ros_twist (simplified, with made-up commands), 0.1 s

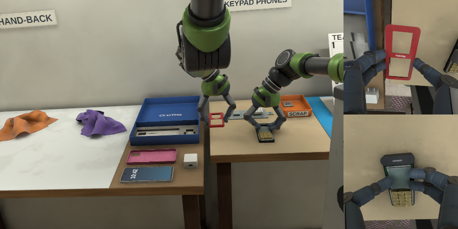R 472 -179 11, 2 3 -100, -51 -86 -3, 23, tips 0 -21 130, 12 20 131, -12 20 131. L 535 -33 66, 0 0 -100, -50 -87 0, 43, tips 0 29 145, 12 -31 146, -12 -31 146. Base. Camera -411 524 573, 84 -35 -40, -42 -90 -9

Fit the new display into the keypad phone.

right_twist: {linear: {x: -0.012, y: 0.008, z: 0.062}, angular: {x: 0.00, y: 0.00, z: 0.00}}
right_gripper: {position: 0.028}
right_thumb: {thumb_x: 0.000, thumb_y: -0.016, thumb_z: 0.001}
right_index: {index_x: 0.000, index_y: 0.015, index_z: 0.001}
right_middle: {middle_x: 0.000, middle_y: 0.015, middle_z: 0.000}
left_twist: {linear: {x: 0.000, y: 0.000, z: 0.000}, angular: {x: 0.00, y: 0.00, z: 0.00}}
left_gripper: {position: 0.028}
left_thumb: {thumb_x: 0.000, thumb_y: 0.000, thumb_z: 0.000}
left_index: {index_x: 0.000, index_y: 0.000, index_z: 0.000}
left_middle: {middle_x: 0.000, middle_y: 0.000, middle_z: 0.000}
cmd_vel: {linear: {x: 0.000, y: 0.000}, angular: {z: 0.00}}
